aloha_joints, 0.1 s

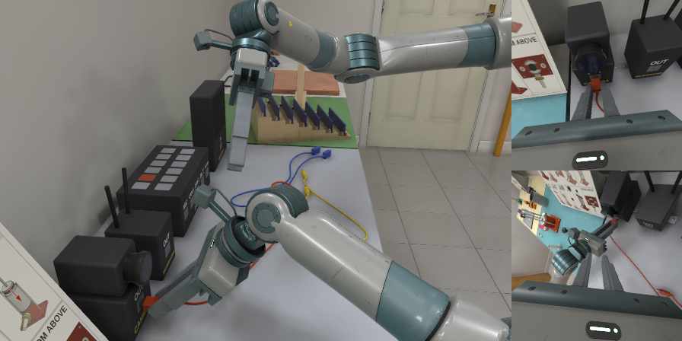R joints 82 -4 -59 59 -95 77 45, 709 234 247, 4 65 -76, 23 -75 -62, 24. L joints 43 37 -33 91 -149 70 28, 814 355 47, 70 0 -71, 0 -100 0, 20. Torso joints 664. Base. Camera 599 839 533, 11 -89 -44, -99 -13 0
[0.744, 0.639, -0.567, 1.580, -2.604, 1.215, 0.484, 0.15, 1.423, -0.073, -1.023, 1.033, -1.665, 1.337, 0.780, 0.19, 0.664, 0.000, 0.000, 0.000]

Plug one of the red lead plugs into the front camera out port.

[0.764, 0.619, -0.574, 1.526, -2.609, 1.188, 0.467, 0.00, 1.423, -0.075, -1.023, 1.024, -1.664, 1.337, 0.774, 0.19, 0.664, 0.000, 0.000, 0.000]
